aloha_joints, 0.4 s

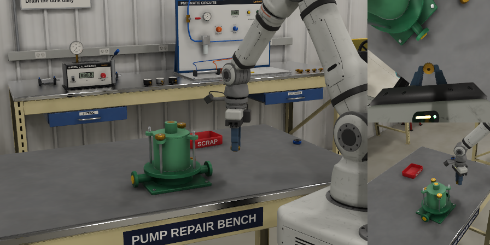R joints 6 24 115 0 40 -41, 525 -51 104, 0 0 -100, 57 -82 0, 28. Torso joints 569. Camera -557 1069 544, 74 -63 -23, -65 -76 -2
[0.109, 0.423, 2.016, -0.001, 0.700, -0.711, 0.26, 0.569]

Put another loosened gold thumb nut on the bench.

[0.154, 0.541, 2.053, 0.000, 0.546, -0.069, 0.16, 0.569]
